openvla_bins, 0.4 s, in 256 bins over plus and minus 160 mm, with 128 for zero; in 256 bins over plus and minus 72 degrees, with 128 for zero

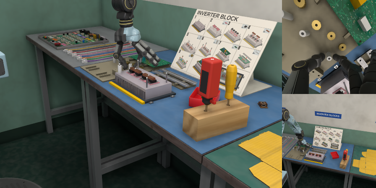R -50 -135 1395, 8 92 38, 98 1 -22, 23, tips 0 -24 176, 30 125 157, 0 22 178, -30 125 157. Base. Camera 457, 0 -92 -40

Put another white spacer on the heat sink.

128 129 128 128 128 128 22 128 132 128 128 128 128 128 124 128 128 128 128 128 128 128
